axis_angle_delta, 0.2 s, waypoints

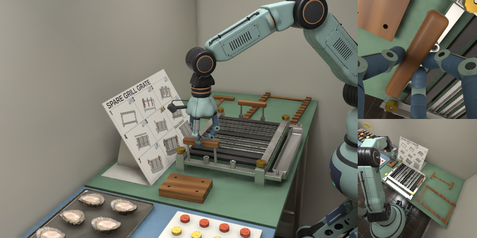R 499 219 138, 0 0 -100, -26 -97 0, 16, tips 0 -23 147, 11 7 144, -9 7 144. Base. Camera 380 1325 664, 16 -91 -38, -99 -15 -4

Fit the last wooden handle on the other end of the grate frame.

position: -2.0 -3.6 1.1; rotation: -0.41 0.39 -0.83 1.0; gripper: 0.1; thumb: 0.0 1.5 -0.7; index: 0.2 -0.8 -0.2; middle: -0.1 -1.0 -0.2
